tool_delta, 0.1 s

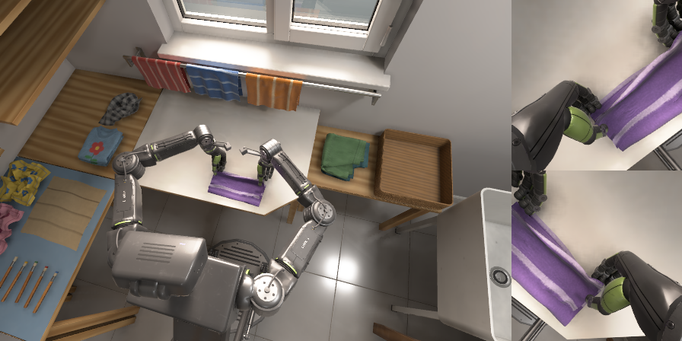R -52 1054 395, -17 75 -64, -1 65 76, 30, tips 15 24 124, 21 69 126, 4 69 125, -13 70 121, -28 72 110. L -245 1055 449, -17 74 -65, -36 -66 -66, 30, tips 15 -24 124, 21 -70 125, 4 -69 125, -12 -70 121, -28 -72 109. Base. Camera 1887, -6 92 39, 100 7 0

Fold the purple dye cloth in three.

R499503493t500500500i500500500m500500500r500500500l500500500 L500497493t500500500i500499500m500499500r500500500l500500500 B500500500
